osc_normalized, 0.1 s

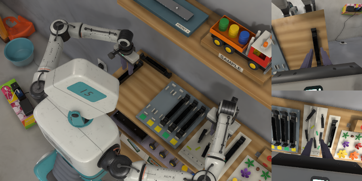R 482 -386 103, 0 1 -100, 3 -100 -1, 34. L 477 168 54, 0 0 -100, 0 100 0, 33. Base. Camera -254 -656 1734, 35 37 -86, 70 -71 -2

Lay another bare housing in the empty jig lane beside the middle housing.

[0.000, -0.090, 0.011, 0.000, 0.000, 0.000, 0.47, 0.000, 0.000, 0.000, 0.000, 0.000, 0.000, 0.48, 0.000, 0.000, 0.000]
